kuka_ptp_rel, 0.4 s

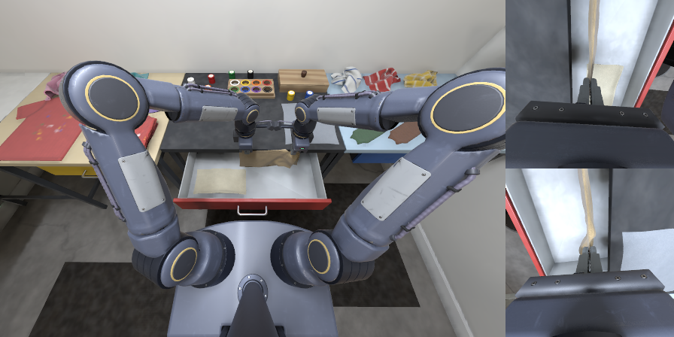R joints -4 26 8 107 -31 52 -58, 444 -166 866, 6 0 -100, 100 -1 6, 2. L joints -20 38 12 99 -32 56 -40, 445 23 867, 6 0 -100, -100 1 -6, 2. Torso joints 427. Base. Head 0 60. Camera 39 -1 1427, 50 0 -87, 0 -100 0

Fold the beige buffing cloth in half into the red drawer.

R: PTP_REL {A1 2.95, A2 3.03, A3 -1.38, A4 -1.46, A5 -1.14, A6 -2.32, A7 -2.71}
R: GRIP(0.0)
L: PTP_REL {A1 -1.47, A2 5.50, A3 -0.77, A4 -3.41, A5 -1.09, A6 -1.53, A7 1.78}
L: GRIP(0.0)
